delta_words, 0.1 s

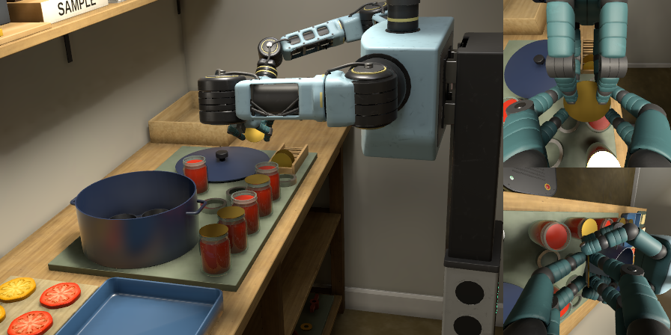R -21 559 1712, -21 71 -67, -22 -71 -67, 2, tips 19 -9 131, 19 9 131, -19 9 131, -19 -9 131. L -26 569 1695, 22 69 69, 95 0 -31, 50, tips 19 33 131, 19 -33 131, -19 -33 131, -19 33 131. Base. Camera 777, -2 37 93, 100 6 0

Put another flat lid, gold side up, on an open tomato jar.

R right 0 open 7t500496500i500503500m500504500r500495500 L right 0 close 15t500497500i500503500m500503500r500498500
